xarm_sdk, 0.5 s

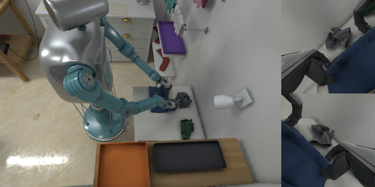R 579 -127 18, 10 0 -100, 100 0 10, 40, tips 14 19 124, 21 74 125, 4 74 126. L 579 60 18, 10 0 -99, -99 0 -10, 39, tips 15 -20 124, 21 -74 125, 4 -74 125. Base. Camera 239 -595 1079, 10 50 -86, 99 -7 8
right.set_servo_cartesian([579.2, -127.4, 17.8, 174.3, 0.0, 89.9])
right.set_gripper_position(358)
right.move_thumb(14.4, 18.9, 124.3)
right.move_index(21.3, 74.4, 125.4)
right.move_middle(4.0, 74.2, 125.5)
left.set_servo_cartesian([578.9, 59.7, 17.8, -174.0, 0.0, -90.0])
left.set_gripper_position(346)
left.move_thumb(14.6, -20.0, 124.2)
left.move_index(21.0, -74.3, 125.2)
left.move_middle(4.0, -73.9, 125.0)
base.move(0.0, 0.0, 0.0)

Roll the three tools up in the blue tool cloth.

right.set_servo_cartesian([576.9, -128.8, 15.5, 174.2, 0.1, 89.8])
right.set_gripper_position(213)
right.move_thumb(14.8, 25.9, 124.3)
right.move_index(21.3, 65.2, 125.4)
right.move_middle(4.1, 64.0, 125.5)
left.set_servo_cartesian([577.8, 60.2, 16.0, -174.0, 0.0, -89.9])
left.set_gripper_position(223)
left.move_thumb(14.9, -27.3, 124.4)
left.move_index(21.0, -67.1, 125.2)
left.move_middle(4.0, -65.0, 125.0)
base.move(0.1, 0.1, 0.0)
